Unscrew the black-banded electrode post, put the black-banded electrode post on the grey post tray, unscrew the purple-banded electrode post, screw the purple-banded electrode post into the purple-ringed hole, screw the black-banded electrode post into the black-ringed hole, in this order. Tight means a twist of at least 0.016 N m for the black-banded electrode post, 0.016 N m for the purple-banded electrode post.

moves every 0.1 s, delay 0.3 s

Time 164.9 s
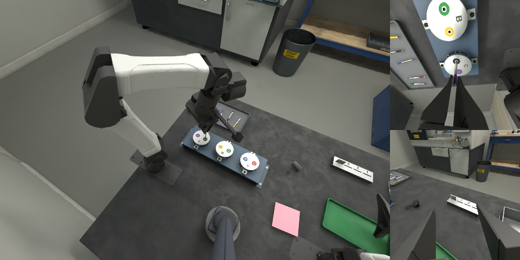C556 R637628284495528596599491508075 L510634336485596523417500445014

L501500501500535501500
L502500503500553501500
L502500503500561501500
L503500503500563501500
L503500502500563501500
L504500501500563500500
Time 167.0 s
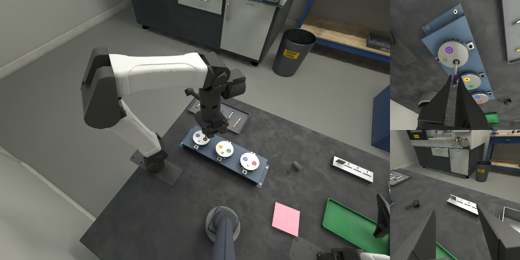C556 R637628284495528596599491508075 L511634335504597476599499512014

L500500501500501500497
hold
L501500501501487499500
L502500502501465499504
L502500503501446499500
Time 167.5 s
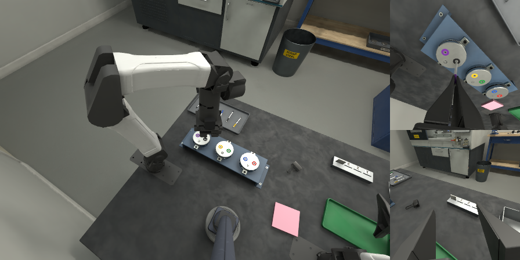C556 R637628284495528596599491508075 L511634335500597475600499496004

L502500503501438499500
L502500503501437499500
L502500503500437499500
L501500503500437499500
L501500503501437498500
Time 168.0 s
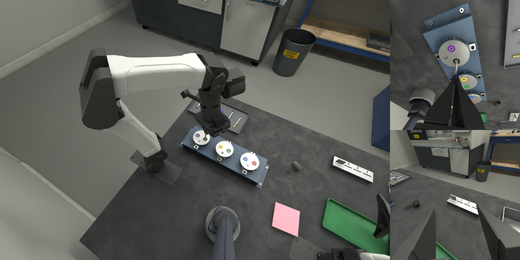C556 R637628284495528596599491508075 L512634335517597482579498561004

L501500503501436498500
L500500502501436498500
L499500502500436498500
L499500501500437498500
L499500500500437499500
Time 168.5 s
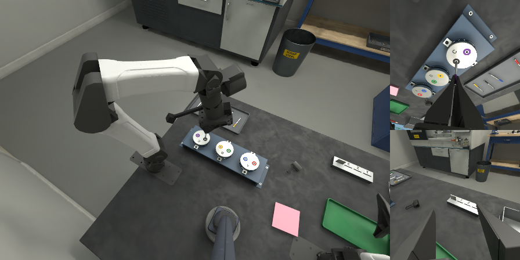C556 R637628284495528596599491508075 L512634336525597506486497599004

L498500500500437499500
L498500500501437499500
L498500499501437499500
L498500499501436499500
L498500498500437498500
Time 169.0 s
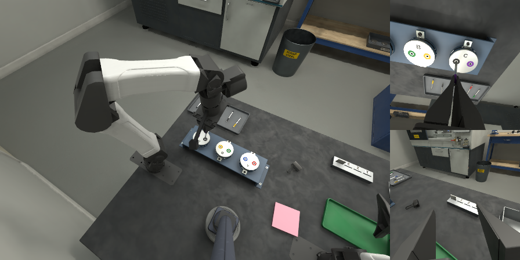C556 R637628284495528596599491508075 L511634337509596526408498539004

L498500498500450499500
L499500499500471499500
L499500499500489500500
hold
hold
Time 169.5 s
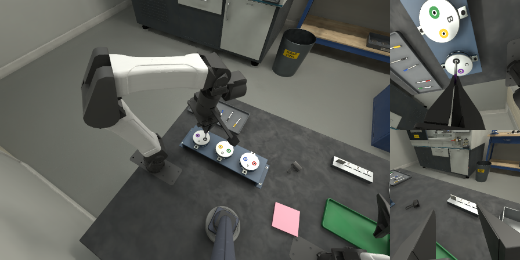C556 R637628284495528596599491508075 L510634336485596524414500449004

L500500500500500500510
hold
hold
hold
L500500501500512500500
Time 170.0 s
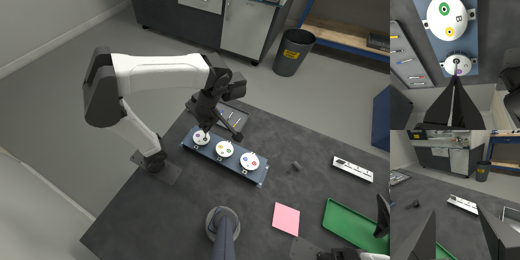C556 R637628284495528596599491508075 L510634336485596523417500445014

L501500502500534501500
L502500503500553501500
L502500503500562501500
L502500503500564501500
L503500502500563501500
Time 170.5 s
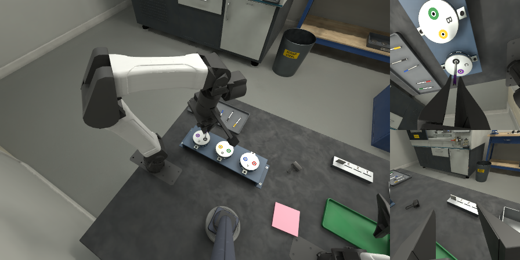C556 R637628284495528596599491508075 L510634337496596528401499488014

L504500501500563501500
L504500500500564501500
L503500500500563501500
L503500499500564501500
L503500498499564501500
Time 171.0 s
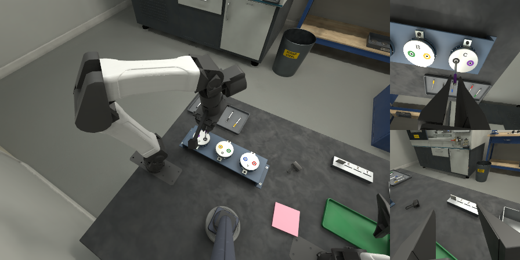C556 R637628284495528596599491508075 L511634337518596520432497573014

L502500498499564500500
L501500497499564501500
L501500497500564501500
L500500497500564501500
L499500496499564501500
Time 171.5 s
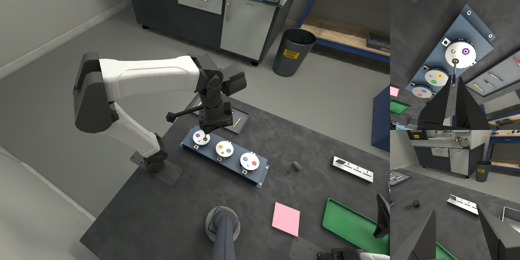C556 R637628284495528596599491508075 L512634337525597495530497595014

L498500496499564501500
L498500497499564501500
L498500497499551501496
L499500498499529500500
L499500500500511500497
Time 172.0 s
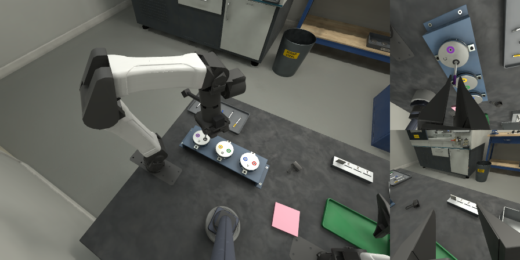C556 R637628284495528596599491508075 L511634336507597477598498521014

hold
L500499501500500500497
hold
L501500501500487500500
L502500502501465499504
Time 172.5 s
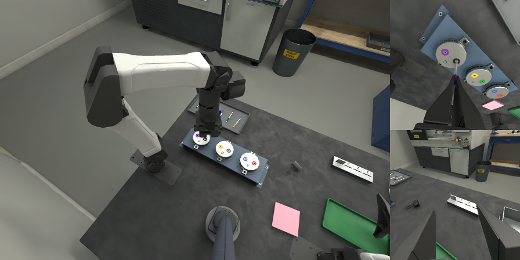C556 R637628284495528596599491508075 L511634335500597475600499496004

L502500503501446499500
L502500503501438499500
L502500503501436499500
L502499503501436499500
L501499503500436499500
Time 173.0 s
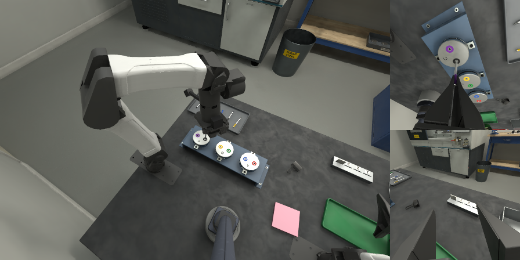C556 R637628284495528596599491508075 L512634335515597480585498552004

L501499503500436499500
L500500503501436498500
L500500502501437498500
L499500502501437498500
L499500501500437498500
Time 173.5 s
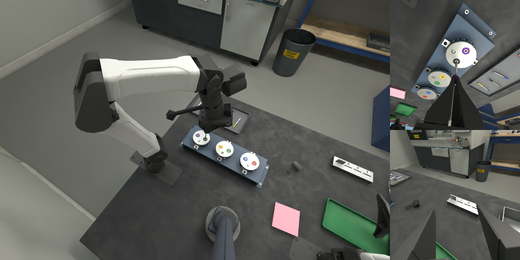C556 R637628284495528596599491508075 L512634336525597507486497599004

L498500501500436498500
L498500500500436499500
L498500500500437499500
L498500499501436499500
L498500499501437499500
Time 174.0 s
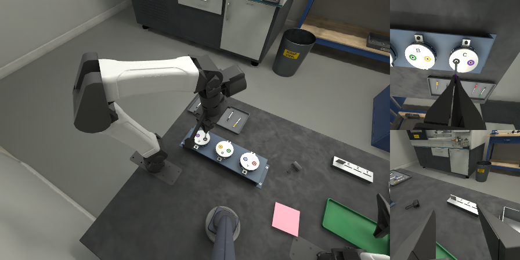C556 R637628284495528596599491508075 L511634337509596526408498539004

L498500498500438499500
L498500498500450499500
L499500499500471499500
hold
hold
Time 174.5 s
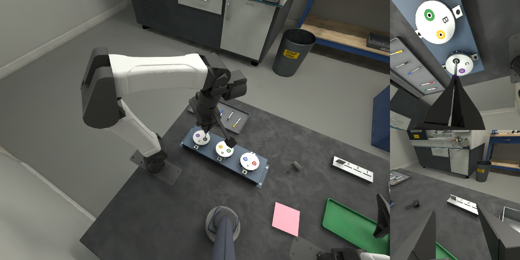C556 R637628284495528596599491508075 L510634336485596524414500449004

L501499499500499500510
hold
hold
L500500500
L500500500500504500500
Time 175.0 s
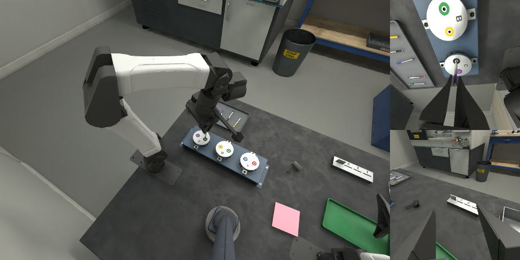C556 R637628284495528596599491508075 L510634336485596523417500445014

L500500501500523501500
L500500503500545501500
L501500503500558501500
L502500503500562501500
L503500502500563501500
L504500501500564501500
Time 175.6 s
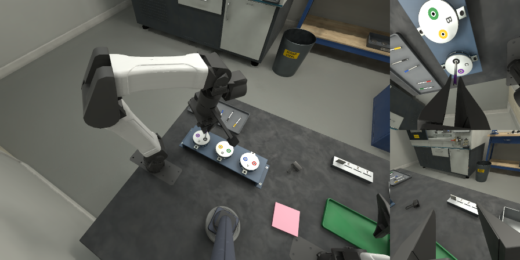C556 R637628284495528596599491508075 L510634337493596527402499479014

L504500501500563501500
L504500500500564501500
L503500499500563501500
L502500499499564501500
L502500498499564501500
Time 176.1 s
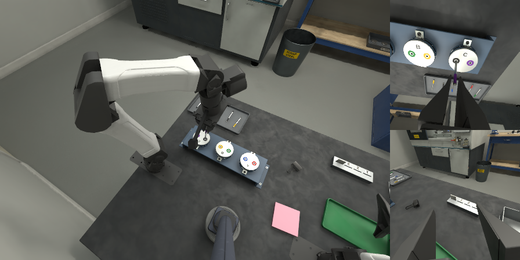C556 R637628284495528596599491508075 L511634337518596521432497573014

L502500497499564501500
L501500497500564501500
L500500497499564501500
L499500497499564501500
L499500496499563501500
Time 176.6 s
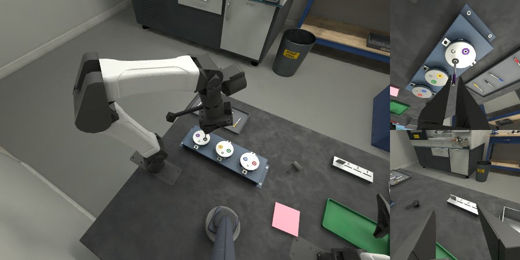C556 R637628284495528596599491508075 L512634337525597495530497595014

L498500497499563501500
L498500497499560501496
L499500497499540500500
L499500499499519500497
hold
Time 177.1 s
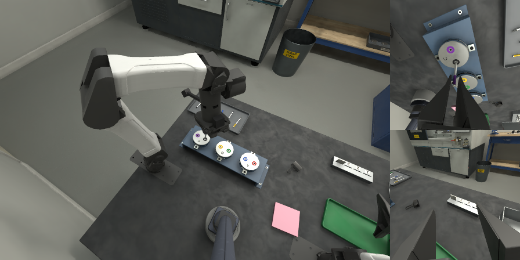C556 R637628284495528596599491508075 L511634336507597477598499522014

L500500501500501500497
hold
L501500501501497500500
L501500501501477500500
L502500502501454499500
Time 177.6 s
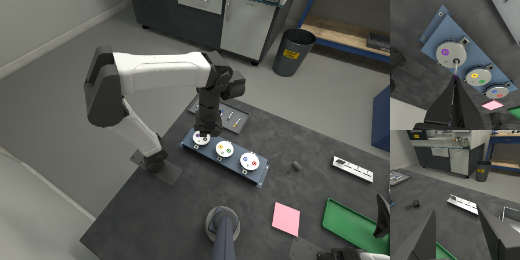C556 R637628284495528596599491508075 L511634335500597475600499497004

L502500503501440499504
L502500503501436499500
L502500503501436499500
L501500503501437499500
L501500503500436498500
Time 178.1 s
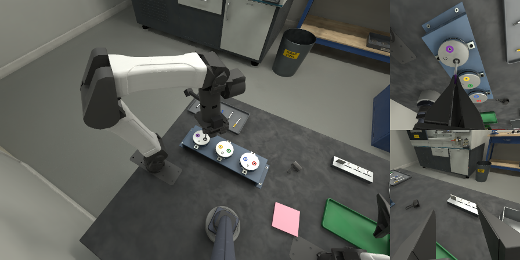C556 R637628284495528596599491508075 L512634335515597480585498552004

L501500503500437498500
L501500502500437498500
L500500502501437498500
L499500502501436498500
L499500501500436499500
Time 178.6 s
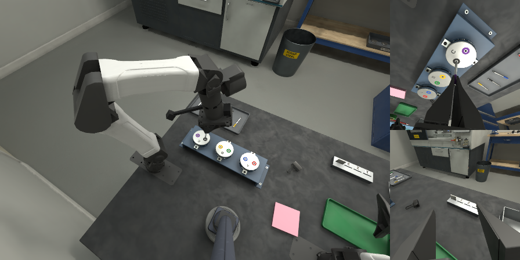C556 R637628284495528596599491508075 L512634336525597506487497599004

L498500500500436499500
L498500500501436499500
L498500499501437498500
L498500499501436498500
L498500498500437499500
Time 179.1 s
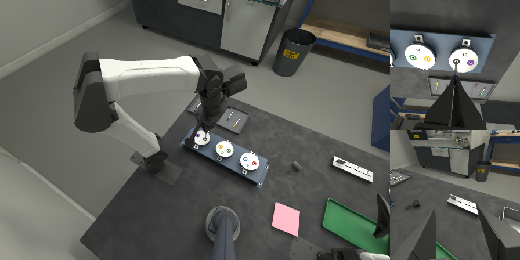C556 R637628284495528596599491508075 L511634337509596526408498539004

L498500498500441499500
L498500498500461499500
L499500499500481500500
hold
hold
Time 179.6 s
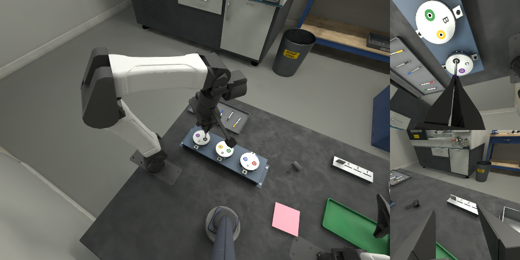C556 R637628284495528596599491508075 L510634336486596525412500452004

L500500500500500500510
hold
hold
hold
L500500500500504500500
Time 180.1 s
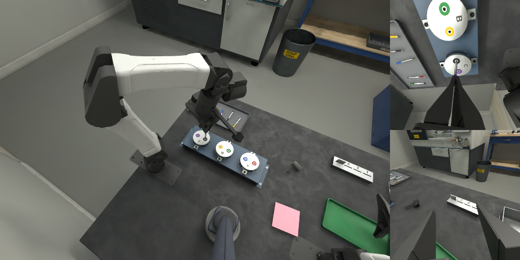C556 R637628284495528596599491508075 L510634336484596523417500445013

L500500501500523500500
L501500503500545501500
L502500503500558501500
L503500503500562501500
L503500502500563501500
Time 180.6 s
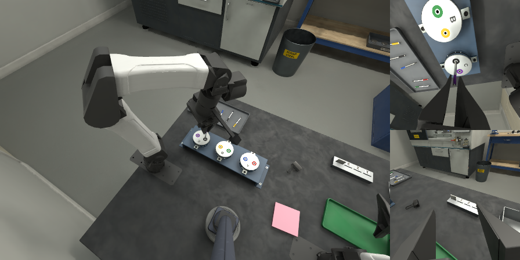C556 R637628284495528596599491508075 L510634336491596526405499470014

L503500502500563501500
L503499501500563501500
L503500500500563501500
L503500499500564501500
L503500499499564501500
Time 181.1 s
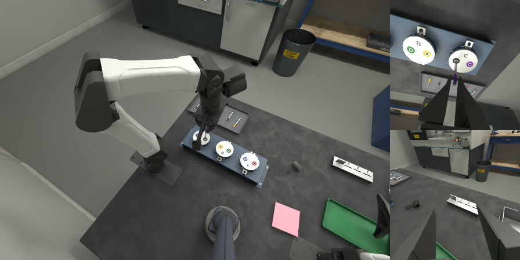C556 R637628284495528596599491508075 L511633337516596522425497566014

L502500498499563501500
L502500498499563500500
L501500497500564500500
L501500497500564501500
L499500497499564501500
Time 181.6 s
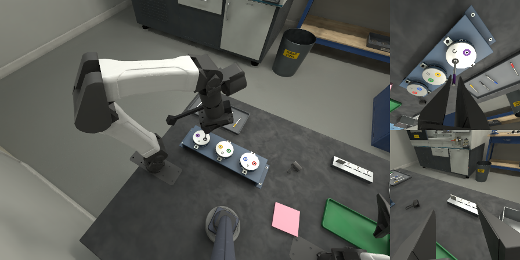C556 R637628284495528596599491508075 L512634337525597498520497598014

L499500497499563501500
L498500496499564501500
L498500497499560501496
L499500498499541501500
L500500499500519500497
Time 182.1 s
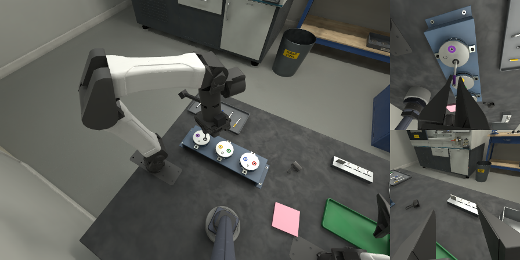C556 R637628284495528596599491508075 L512634336510597478595498532014

hold
L500500501500501500497
hold
L500500500500496500500
L502500501501476499504
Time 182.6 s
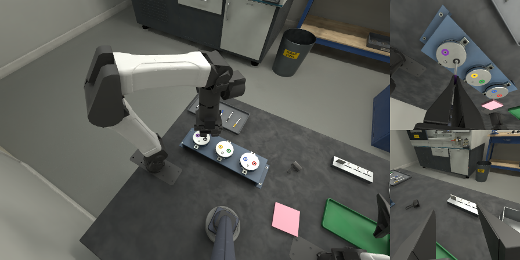C556 R637628284495528596599491508075 L511634335500597475600499496004

L502500502501454499500
L502500503501440499500
L502500503501437499500
L502500503501437499500
L502500503501437499500
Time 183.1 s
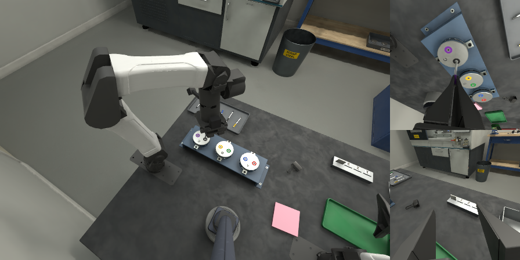C556 R637628284495528596599491508075 L512634335515597480585498553004

L502500503500437498500
L501500503500436498500
L501500502501437498500
L501500502501437498500
L500500502501436498500
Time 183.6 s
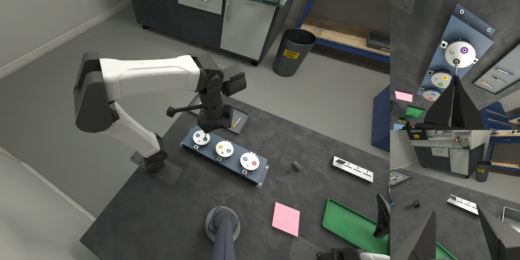C556 R637628284495528596599491508075 L512634336526597501507497600004

L499500501501436498500
L499500501501437498500
L498500500501437498500
L498500500501436498500
L498500499500437499500
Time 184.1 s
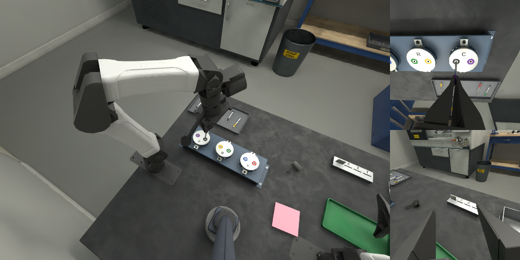C556 R637628284495528596599491508075 L511634337511596525412498548004

L498500499500438499500
L498500498500441499500
L499500499500460500500
L499499499500482500500
hold
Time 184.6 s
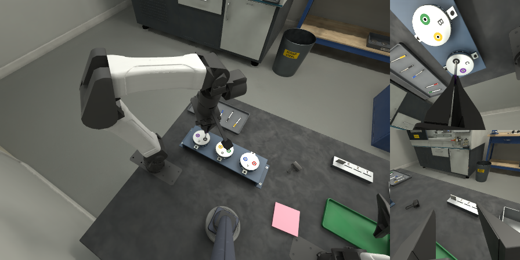C556 R637628284495528596599491508075 L510634336488596525409500459004

hold
L500500500500499500510
hold
L500500500500503500500
L500499502500523500500
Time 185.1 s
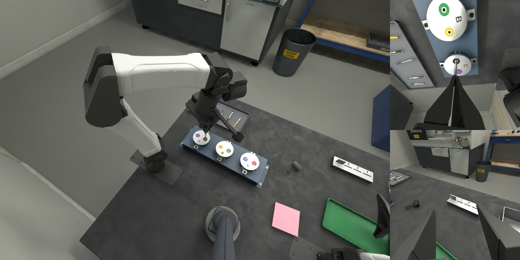C556 R637628284495528596599491508075 L510634336484596523417500445014

L501500503500545501500
L502500504500559501500
L502500504501563501500
L503500502500564501500
L503500501500564501500
